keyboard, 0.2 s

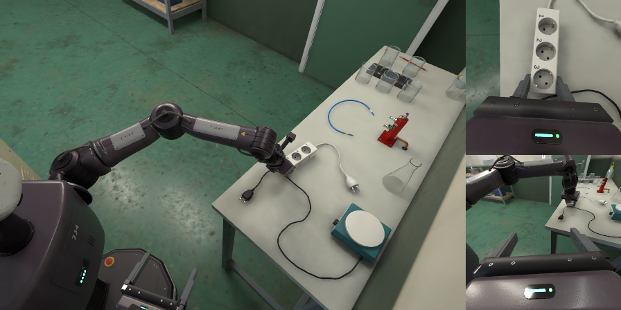R -120 649 160, 28 29 92, 96 -3 -29, 110. L 234 809 569, 45 82 36, 62 0 -78, 50. Camera 838, 3 80 60, 100 -4 0

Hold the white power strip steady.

L> f1 x10
